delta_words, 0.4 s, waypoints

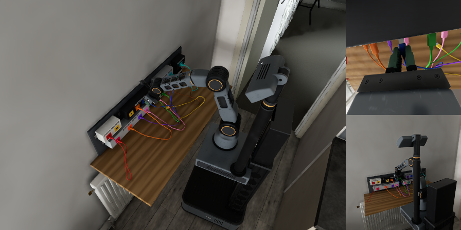R -149 1021 979, -36 90 22, 53 1 85, 14. Base. Camera 2099, 0 76 65, 100 0 0

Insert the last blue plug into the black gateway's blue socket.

R left 10 down 1 away 7 tipaway 0 close 14 B500500500
